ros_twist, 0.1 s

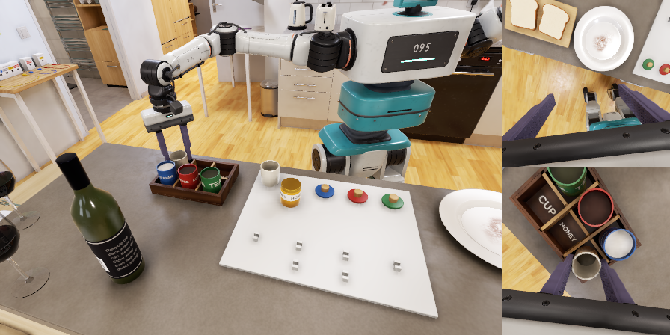R 157 -709 977, 0 0 -100, 35 -94 0, 53. L 421 131 1235, 0 0 -100, 0 -100 0, 128. Base. Camera 866 -566 1445, -79 9 -60, 14 99 -5

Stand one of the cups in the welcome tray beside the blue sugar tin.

right_twist: {linear: {x: 0.000, y: 0.000, z: 0.000}, angular: {x: 0.00, y: 0.00, z: 0.00}}
right_gripper: {position: 0.068}
left_twist: {linear: {x: 0.000, y: 0.000, z: 0.000}, angular: {x: 0.00, y: 0.00, z: 0.00}}
left_gripper: {position: 0.128}
cmd_vel: {linear: {x: 0.000, y: 0.000}, angular: {z: 0.00}}
